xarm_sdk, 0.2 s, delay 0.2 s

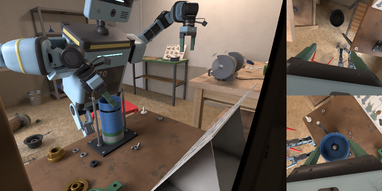R 425 -213 188, 18 48 -86, 95 -32 2, 89. L 455 335 349, 0 0 -100, 0 -100 0, 110. Base. Camera 935 -555 422, -65 68 -34, 73 68 -2
right.set_servo_cartesian([425.1, -212.9, 188.5, 178.9, -30.7, 71.6])
right.set_gripper_position(688)
left.set_servo_cartesian([455.4, 334.6, 349.2, -180.0, 0.0, 0.0])
left.set_gripper_position(850)
base.move(0.0, 0.0, 0.0)

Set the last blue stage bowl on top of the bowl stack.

right.set_servo_cartesian([424.8, -212.8, 180.0, 178.8, -30.7, 71.6])
right.set_gripper_position(600)
left.set_servo_cartesian([455.2, 334.9, 349.3, -180.0, 0.0, 0.0])
base.move(-0.2, -0.1, 0.0)
